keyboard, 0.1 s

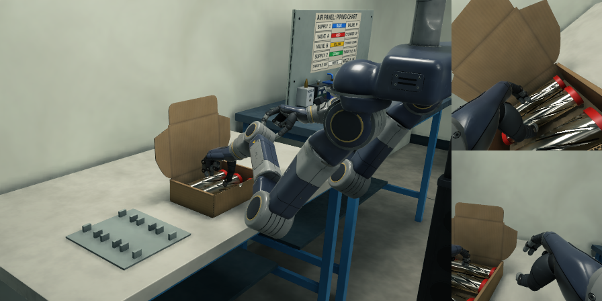R 167 427 1554, -70 70 -16, -61 -46 64, 46, tips 15 16 124, 23 77 125, 6 77 125, -10 40 66, -22 39 59. L -8 543 1389, -19 97 16, 76 25 -60, 50, tips 15 -13 124, 23 -75 126, 6 -81 126, -10 -42 56, -22 -41 51. Base. Camera 610, 1 31 95, 100 -4 0

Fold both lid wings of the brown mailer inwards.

R> a19 f2 w11 k1 j1 L> a8 r13 s10 i3 l1 x2 thumb 0 -1 0 middle -1 1 -1 ring 0 1 1 little 0 1 0
